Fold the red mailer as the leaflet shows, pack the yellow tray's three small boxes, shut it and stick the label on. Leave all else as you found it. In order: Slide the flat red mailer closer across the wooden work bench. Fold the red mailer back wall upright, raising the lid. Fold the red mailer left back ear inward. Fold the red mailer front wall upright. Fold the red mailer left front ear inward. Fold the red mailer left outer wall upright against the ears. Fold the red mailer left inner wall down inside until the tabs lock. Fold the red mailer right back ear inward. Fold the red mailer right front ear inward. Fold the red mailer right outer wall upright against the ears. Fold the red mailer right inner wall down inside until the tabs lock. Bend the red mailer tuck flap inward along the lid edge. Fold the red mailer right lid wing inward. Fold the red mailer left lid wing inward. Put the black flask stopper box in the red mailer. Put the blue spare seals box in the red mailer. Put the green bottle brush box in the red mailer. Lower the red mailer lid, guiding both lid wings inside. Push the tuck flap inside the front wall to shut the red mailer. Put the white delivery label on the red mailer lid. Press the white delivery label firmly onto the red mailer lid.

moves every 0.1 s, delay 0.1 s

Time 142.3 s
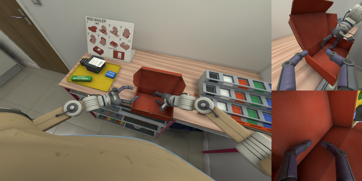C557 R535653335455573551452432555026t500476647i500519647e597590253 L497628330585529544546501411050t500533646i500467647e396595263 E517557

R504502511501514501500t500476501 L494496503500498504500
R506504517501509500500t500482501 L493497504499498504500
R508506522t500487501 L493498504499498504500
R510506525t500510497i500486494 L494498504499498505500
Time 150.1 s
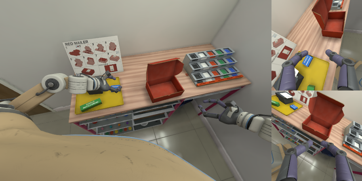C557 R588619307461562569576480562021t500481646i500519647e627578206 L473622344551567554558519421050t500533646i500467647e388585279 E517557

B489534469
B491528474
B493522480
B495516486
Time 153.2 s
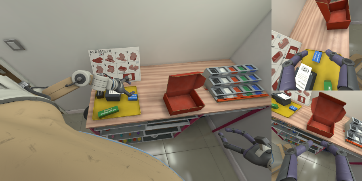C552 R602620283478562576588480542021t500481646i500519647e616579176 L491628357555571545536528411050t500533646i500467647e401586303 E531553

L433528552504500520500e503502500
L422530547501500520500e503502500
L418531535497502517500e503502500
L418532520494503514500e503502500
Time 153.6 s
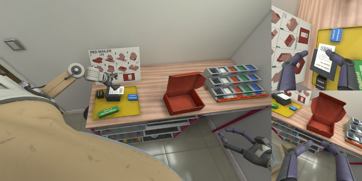C552 R602620283478562576588480542021t500481646i500519647e616579175 L462641378535581547526540412050t500533646i500467647e402587302 E531553

L427531505492503510500e503503500
L440528493492504506500e502502500
L453525486492504503500e502502500
L468519484493504500500e502501500
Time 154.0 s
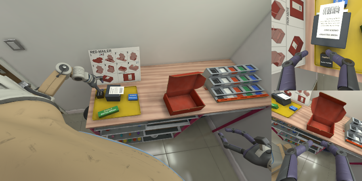C552 R602620283478562576588480542021t500481646i500519647e617579175 L434654379529589535516532407050t500533646i500467647e403588302 E531553

L480513486495503499500e502501501
L490506491e502501501
L496501496499500500500
L499499498
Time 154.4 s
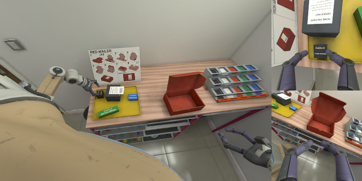C552 R602620283478562576588480542021t500481646i500519647e617579175 L426659374531591529513526404050t500533646i500467647e403588301 E531553

hold
hold
L500501499t500511500i500489500
L500504499
L500506499t500510500
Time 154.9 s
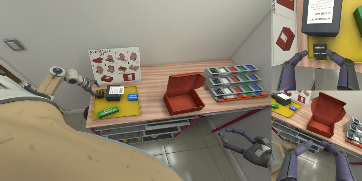C552 R602620283478562576588480542021t500481646i500519647e616579175 L426660374531591529513526404052t500535646i500466647e403588301 E531553

L500506499
L500507498
L500509498i500499500
L500511499
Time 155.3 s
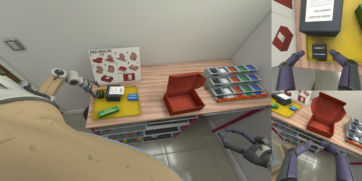C552 R602620283478562576588480542021t500481646i500519647e616579175 L426663374531591529513526404071t500545646i500457647e404589302 E531553

L500513499
L501516498
L500516499
L500510499
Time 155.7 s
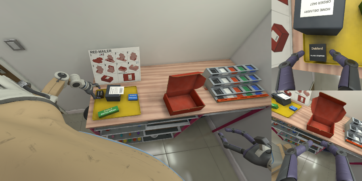C552 R602620283478562576588480542021t500481646i500519647e616579175 L426669374531591528513526404072t500545646i500456647e406589302 E531553

hold
hold
hold
hold
Lt500495500i500505500
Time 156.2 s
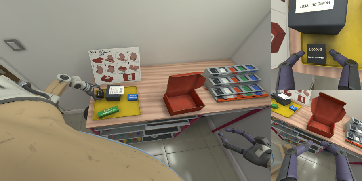C552 R602620283478562576588480542021t500481646i500519647e616579175 L426672374531591529513526404072t500545646i500456647e407590303 E531553

hold
Lt500495500
Lt500495500i500505500
Lt500495500i500505500
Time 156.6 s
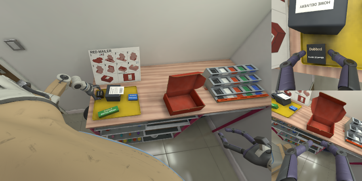C552 R602620283478562576588480542021t500481646i500519647e616579175 L426672374531591529513526404063t500540646i500461647e407590303 E531553

Lt500495500i500505500
Lt500495500i500505500
Lt500495500i500505500
Lt500499500i500505500
Lt500497500i500506499
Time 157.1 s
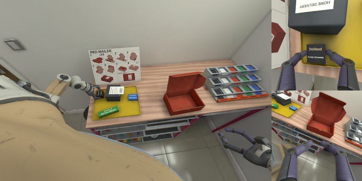C552 R602620283478562576588480542021t500481646i500519647e616579175 L426672374531591529513526404051t500534646i500466647e407590303 E531553

Lt500494499i500511498
Lt500489498i500515496
hold
Lt500488497i500516496
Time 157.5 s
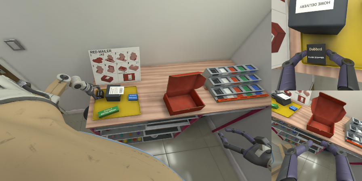C552 R602620283478562576588480542021t500481646i500519647e616579175 L426672374531591529513526404049t500533646i500468646e407590303 E531553

Li500515497
hold
Lt500489498
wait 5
L500485499
L501473497
L502468488
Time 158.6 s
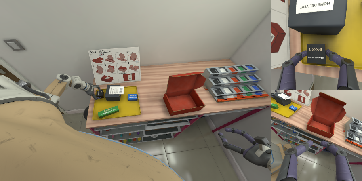C552 R602620283478562576588480542021t500481646i500519647e616579175 L427670374531591528513526404048t500533646i500468646e406590302 E531553

L503471475
L503478464
L504485457500500500500e483502463
L506490454e477495462
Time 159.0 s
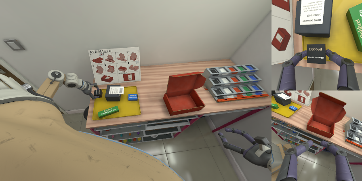C552 R602620283478562576588480542021t500481646i500519647e616579175 L427660368530591529513526404048t500533646i500468646e401591292 E531553

L506491456e480494464
L504494472
hold
hold
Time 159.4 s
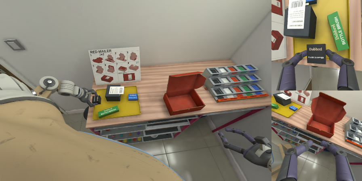C552 R602620284478561576588480542021t500481646i500519647e617579176 L430656350530591529513527405048t500533646i500468646e394589279 E531553

L500499500
hold
B502496500
B507489500
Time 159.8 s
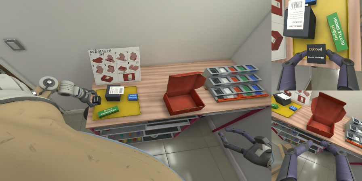C552 R602620284478562576588480542021t500481646i500519647e617579176 L430656350530591529513526404048t500533646i500468646e394589278 E531553

B512480500
B517472500
B521464500
B525458500
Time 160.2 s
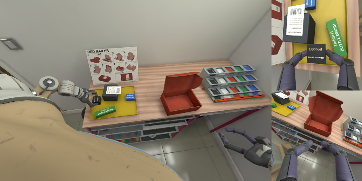C552 R603620283478562576588479542021t500481646i500519647e618579175 L431656350531591529513526404048t500533646i500468646e396589278 E531553

B529451500
B531448500
B534442500
B535440500
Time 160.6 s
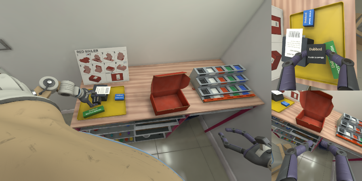C552 R603620284478562576588479542021t500481646i500519647e617579176 L430656350531591529513526404048t500533646i500468646e395589279 E531553

B536438500
B537437500
B536439500
B535441500
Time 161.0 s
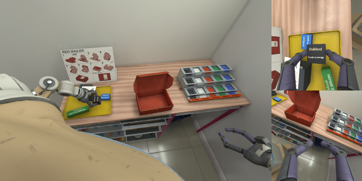C552 R602620284478562576588480542021t500481646i500519647e616579176 L430656350530591529513526404048t500533646i500468646e394589279 E531553

B532446500
B531448500
B527455500
B523461500
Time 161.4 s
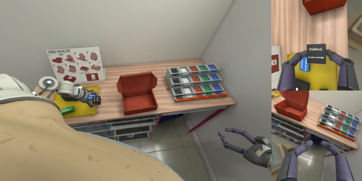C552 R602620283478561576588480542021t500481646i500519647e616579176 L429656350530591529513526404048t500533646i500468646e393589278 E531553

B519467500
B514475500
B509484500
hold
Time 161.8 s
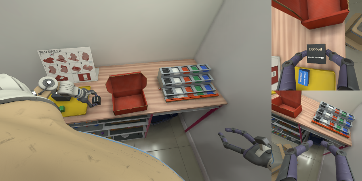C552 R602620283478561576588480542021t500481646i500519647e615579175 L429655350530591529513526404048t500533646i500468646e392589278 E531553

hold
hold
hold
hold
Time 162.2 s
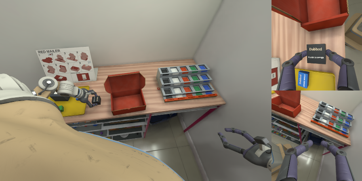C552 R602620283478562576588480542021t500481646i500519647e617579176 L429656350530591529513526404048t500533646i500468646e394589278 E531553

hold
hold
hold
hold
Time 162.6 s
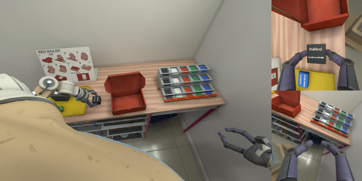C552 R602620284478562576588480542021t500481646i500519647e616579176 L430656350530591529513526404048t500533646i500468646e394589279 E531553

L519491494502499500500e498499497
L540484489505498501500e502503494
L551481487506498501500e510510494
L551482490506498500500e518514499
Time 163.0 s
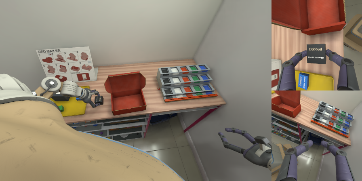C552 R602620284478562576588480542021t500481646i500519647e617579176 L435654348530590531514528405048t500533646i500468646e394590277 E531553

L548489504505498500500
L543498518505499500500
L538508527504499500500
L531516528503499500500
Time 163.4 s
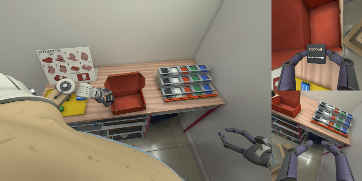C552 R602620284478562576588480542021t500481646i500519647e616579176 L458649350527588540516536408048t500533646i500468646e403596281 E531553

L518528518
L506537507
L499537500
L497531499
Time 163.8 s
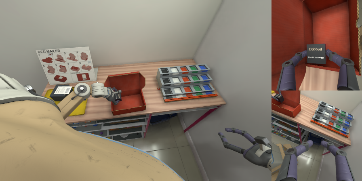C552 R602620283478562576588480542021t500481646i500519647e616579175 L467660358527587541517538409048t500533646i500468646e412601283 E531553

L497522499
L498515499
L499507499501500500500
hold
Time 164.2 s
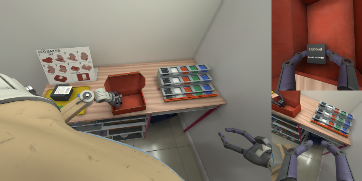C552 R602620284478562576588480542021t500481646i500519647e616579176 L467670358527587542517539409048t500533646i500468646e413601282 E531553

hold
hold
hold
L499499500
L498499500
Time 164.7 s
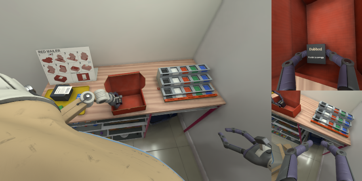C552 R602620284478562576588480542021t500481646i500519647e616579176 L467671358527587542517539410048t500533646i500468646e413601281 E531553

L498499500
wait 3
Lt500494499i500507499
Lt500499500i500501500
Lt500502500i500498500
Lt500504500i500496500
Lt500507500i500494500
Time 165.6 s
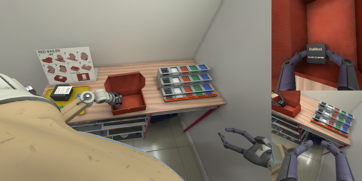C552 R602620284478562576588480542021t500481646i500519647e616579176 L466671358527587542517539410051t500534646i500467647e413601282 E531553

Li500494500
Li500496500
Lt500501500
hold
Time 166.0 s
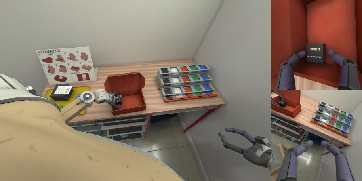C552 R602620284478562576588480542021t500481646i500519647e616579176 L466671358527587542517539410063t500540646i500461647e413601282 E531553

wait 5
L499494499
L499486499
L499474499
L500460500
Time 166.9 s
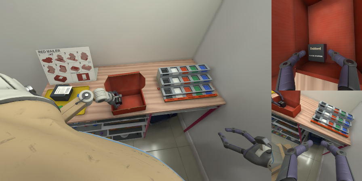C552 R602620284478562576588480542021t500481646i500519647e616579176 L466668358527586543517539410064t500541646i500460647e413601281 E531553

L500462500e498497507
L499479500e499498507
hold
hold
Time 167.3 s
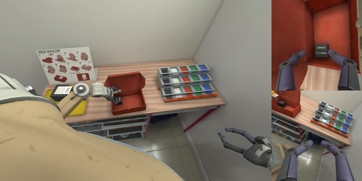C552 R602620284478562576588480542021t500481646i500519647e616579176 L466656358527586543517539410064t500541646i500460647e411600283 E531553

hold
L493493487500493497500t500512500i500488500
L487487476500485494500t500517500i500483500
L483485470500481493500
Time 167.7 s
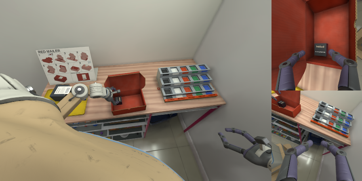C552 R602620283478562576588480542021t500481646i500519647e616579175 L465655355526586544524538411074t500546647i500456647e411600280 E531553

L482486473500482493500
L477490480500482493500
L471496490500482492500
L462502500500481492500i500499500
